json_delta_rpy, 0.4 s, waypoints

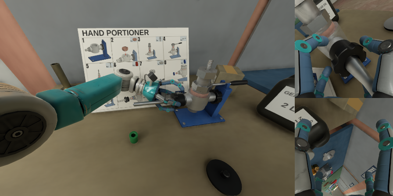R 432 -428 1231, 72 -27 -64, 48 -48 74, 126, tips 0 -73 123, 72 0 123, 0 72 123, -72 0 123. L 461 -92 1009, -21 -95 -24, -95 14 28, 72, tips 0 43 123, 42 0 123, 0 -42 123, -43 0 123. Base. Head 2 37. Camera 162 3 1238, 80 3 -61, 4 -100 0

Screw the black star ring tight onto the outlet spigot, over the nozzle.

{"right": {"position": {"x": -0.2, "y": 0.0, "z": 0.0}, "middle": {"middle_x": 0.0, "middle_y": -0.1, "middle_z": 0.0}}, "left": {"position": {"x": 0.0, "y": 0.3, "z": -0.8}, "rotation": {"roll": 0.2, "pitch": -0.2, "yaw": 0.0}, "grip": 0.49, "thumb": {"thumb_x": 0.0, "thumb_y": -2.4, "thumb_z": 1.1}, "index": {"index_x": -6.1, "index_y": 0.0, "index_z": 0.0}, "middle": {"middle_x": 0.0, "middle_y": 7.1, "middle_z": 0.0}, "ring": {"ring_x": 7.3, "ring_y": 0.0, "ring_z": 0.0}}, "base": {"forward": 0.4, "left": 0.0, "turn_left": 0.0}, "head": {"pan": 0.3, "tilt": 0.1}}
